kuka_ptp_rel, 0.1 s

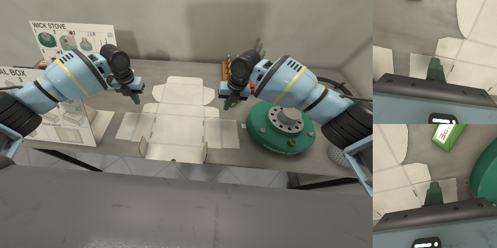R joints 98 25 -76 79 74 -91 52, 577 -141 74, -1 3 -100, -2 -100 -3, 0. L joints 95 40 -72 82 75 -90 38, 578 269 74, 0 -3 -100, -1 -100 3, 0. Torso joints 404. Base. Head 5 58. Camera 184 6 534, 53 4 -85, 8 -100 0

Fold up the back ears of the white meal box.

R: PTP_REL {A1 -0.87, A2 -0.56, A3 -0.36, A4 -1.62, A5 -0.67, A6 0.96, A7 -0.90}
R: GRIP(0.2)
L: PTP_REL {A1 -0.63, A2 -0.50, A3 -0.76, A4 -1.48, A5 -0.42, A6 1.43, A7 -0.69}
L: GRIP(0.1)
